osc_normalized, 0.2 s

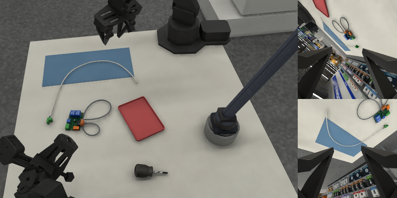R 324 -216 214, 33 -15 -93, 68 73 12, 56. L 454 94 118, 0 -84 -55, 68 40 -61, 62. Camera 251 448 735, -4 -63 -78, -100 5 1

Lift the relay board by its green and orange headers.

[0.025, 0.081, -0.062, -0.172, -0.253, 0.333, -0.13, 0.068, -0.134, -0.083, 0.051, -0.423, -0.344, -0.82]
